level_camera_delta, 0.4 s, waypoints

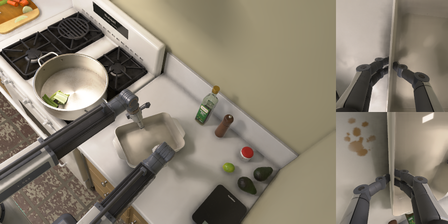R 127 1222 504, 0 95 31, -46 -27 84, 0, tips 0 -10 145, 12 7 146, -12 6 146. L 27 1232 683, 24 97 6, 48 -6 -88, 0, tips 0 8 145, 12 -8 146, -12 -8 146. Camera 1272, 12 84 52, 99 -14 0

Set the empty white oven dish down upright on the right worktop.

R499511500495500497503t500499500i500503500m500502500 L502504498500500499503t500502500i500497500m500499500
